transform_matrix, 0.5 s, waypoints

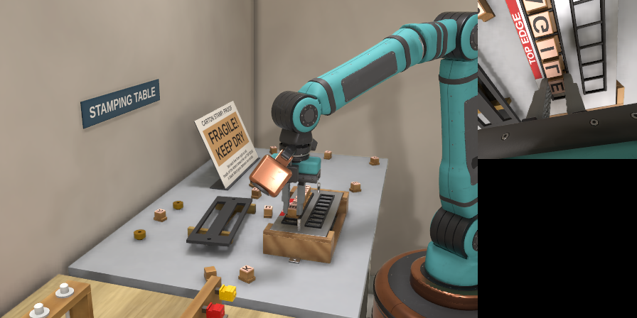R 607 352 80, 1 0 -100, -95 31 -1, 20. Camera 715 1428 527, 1 -96 -29, -100 -1 -1
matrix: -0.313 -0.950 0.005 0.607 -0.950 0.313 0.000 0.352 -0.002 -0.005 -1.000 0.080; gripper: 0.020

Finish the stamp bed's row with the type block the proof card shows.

matrix: -0.324 -0.946 0.002 0.606 -0.946 0.324 0.000 0.347 -0.001 -0.002 -1.000 0.092; gripper: 0.037
